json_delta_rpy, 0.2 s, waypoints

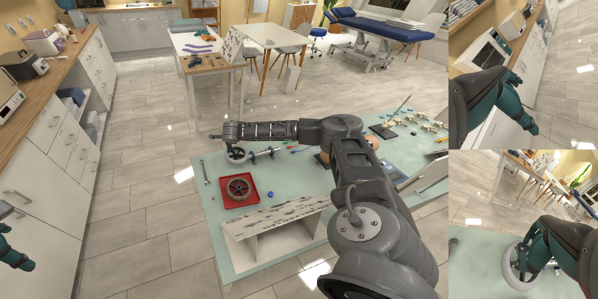R 488 -615 123, 0 0 -100, 37 -93 0, 12, tips 18 28 107, 18 64 109, 6 45 65, -10 42 58. L 600 60 391, 0 0 -100, -100 0 0, 96, tips 15 12 123, 21 -106 124, 4 -106 125, -13 -107 122. Head -60 47. Camera 200 -69 767, 35 -59 -73, -86 -51 0

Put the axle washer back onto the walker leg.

{"right": {"position": {"x": -30.9, "y": -11.9, "z": -6.9}, "rotation": {"roll": 0.4, "pitch": 0.2, "yaw": -0.5}, "grip": 0.00, "thumb": {"thumb_x": -0.3, "thumb_y": 2.7, "thumb_z": -1.8}, "index": {"index_x": 0.3, "index_y": -4.9, "index_z": -2.9}, "middle": {"middle_x": 0.0, "middle_y": -0.3, "middle_z": 0.3}, "ring": {"ring_x": 0.0, "ring_y": 0.0, "ring_z": -0.1}}, "left": {"position": {"x": 0.0, "y": 0.2, "z": 0.0}, "rotation": {"roll": 0.1, "pitch": 0.0, "yaw": 0.1}}, "head": {"pan": 0.2, "tilt": 0.0}}
